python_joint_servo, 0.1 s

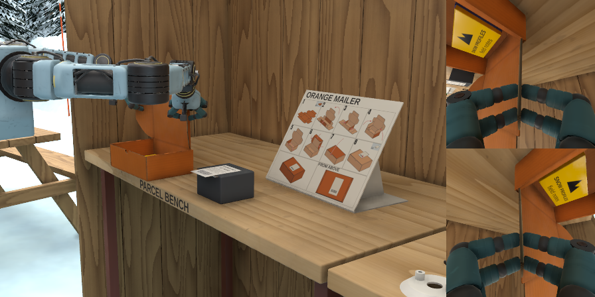R joints 87 61 -87 104 91 -42 -93, 588 -162 1045, 53 53 -66, -70 71 1, 0, tips 19 -6 107, 19 8 107, -19 8 109, -19 -6 108. L joints 101 45 -105 87 118 -37 -117, 619 93 1045, 40 -63 -67, 84 54 0, 0, tips 19 6 107, 19 -8 108, -19 -8 109, -19 6 108. Torso joints 707. Base. Camera -465 -1451 1289, 67 72 -20, 73 -68 0
right.servo_j([1.524, 1.072, -1.520, 1.818, 1.595, -0.741, -1.617])
right.gripper.move(0.000)
right.move_thumb(0.019, -0.006, 0.107)
right.move_index(0.019, 0.008, 0.107)
right.move_middle(-0.019, 0.008, 0.109)
right.move_ring(-0.019, -0.006, 0.108)
left.servo_j([1.754, 0.781, -1.832, 1.523, 2.066, -0.654, -2.051])
left.gripper.move(0.000)
left.move_thumb(0.019, 0.006, 0.107)
left.move_index(0.019, -0.008, 0.108)
left.move_middle(-0.019, -0.008, 0.109)
left.move_ring(-0.019, 0.006, 0.108)
torso.move(0.707)
base.move(0.000, 0.000, 0.000)

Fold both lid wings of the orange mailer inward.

right.servo_j([1.524, 1.084, -1.558, 1.995, 1.123, -0.728, -0.889])
right.move_thumb(0.019, -0.001, 0.104)
right.move_index(0.019, 0.001, 0.102)
right.move_middle(-0.019, -0.001, 0.101)
right.move_ring(-0.019, 0.000, 0.103)
left.servo_j([1.955, 0.782, -2.098, 1.752, 1.615, -0.391, -1.210])
left.move_thumb(0.019, 0.001, 0.104)
left.move_index(0.019, 0.001, 0.102)
left.move_middle(-0.019, 0.001, 0.103)
left.move_ring(-0.019, 0.000, 0.102)
torso.move(0.706)
